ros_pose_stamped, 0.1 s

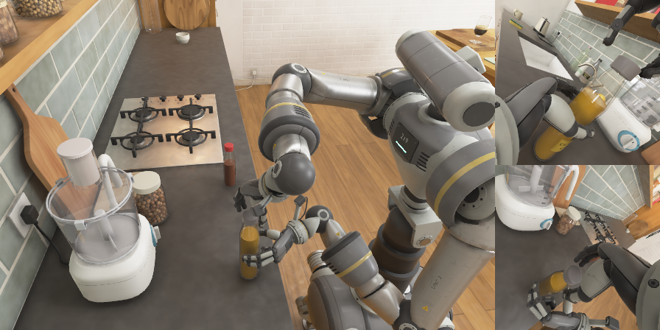R 525 82 238, 0 0 -100, 52 -85 0, 53, tips 11 7 104, 21 73 105, 5 73 105, -9 34 51, -18 33 46. L 528 78 124, 95 -25 -16, -26 -97 -1, 64, tips 13 -2 104, 20 -79 105, 5 -77 105, -9 -35 51, -18 -34 47. Camera 605 566 772, -11 -77 -62, -99 14 1
right_pose: {position: {x: 0.5250, y: 0.0819, z: 0.2383}, orientation: {x: -0.962, y: -0.271, z: -0.001, w: 0.002}}
right_gripper: {position: 0.0534}
right_thumb: {thumb_x: 0.0107, thumb_y: 0.0067, thumb_z: 0.1040}
right_index: {index_x: 0.0206, index_y: 0.0727, index_z: 0.1054}
right_middle: {middle_x: 0.0048, middle_y: 0.0727, middle_z: 0.1055}
right_ring: {ring_x: -0.0088, ring_y: 0.0338, ring_z: 0.0513}
right_little: {little_x: -0.0184, little_y: 0.0330, little_z: 0.0464}
left_pose: {position: {x: 0.5283, y: 0.0777, z: 0.1237}, orientation: {x: 0.756, y: -0.101, z: 0.642, w: 0.081}}
left_gripper: {position: 0.0636}
left_thumb: {thumb_x: 0.0126, thumb_y: -0.0016, thumb_z: 0.1042}
left_index: {index_x: 0.0197, index_y: -0.0787, index_z: 0.1052}
left_middle: {middle_x: 0.0052, middle_y: -0.0768, middle_z: 0.1054}
left_ring: {ring_x: -0.0088, ring_y: -0.0346, ring_z: 0.0514}
left_little: {little_x: -0.0181, little_y: -0.0335, little_z: 0.0468}

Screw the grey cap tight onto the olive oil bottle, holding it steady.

right_pose: {position: {x: 0.5190, y: 0.0784, z: 0.2617}, orientation: {x: -0.934, y: -0.358, z: -0.001, w: 0.002}}
right_gripper: {position: 0.0569}
right_thumb: {thumb_x: 0.0118, thumb_y: 0.0052, thumb_z: 0.1050}
right_index: {index_x: 0.0197, index_y: 0.0732, index_z: 0.1054}
right_middle: {middle_x: 0.0053, middle_y: 0.0756, middle_z: 0.1054}
right_ring: {ring_x: -0.0088, ring_y: 0.0338, ring_z: 0.0530}
right_little: {little_x: -0.0174, little_y: 0.0329, little_z: 0.0473}
left_pose: {position: {x: 0.5106, y: 0.0828, z: 0.1278}, orientation: {x: 0.755, y: -0.101, z: 0.642, w: 0.081}}
left_gripper: {position: 0.0728}
left_thumb: {thumb_x: 0.0126, thumb_y: 0.0031, thumb_z: 0.1042}
left_index: {index_x: 0.0197, index_y: -0.0835, index_z: 0.1054}
left_middle: {middle_x: 0.0056, middle_y: -0.0820, middle_z: 0.1055}
left_ring: {ring_x: -0.0082, ring_y: -0.0329, ring_z: 0.0544}
left_little: {little_x: -0.0179, little_y: -0.0336, little_z: 0.0470}
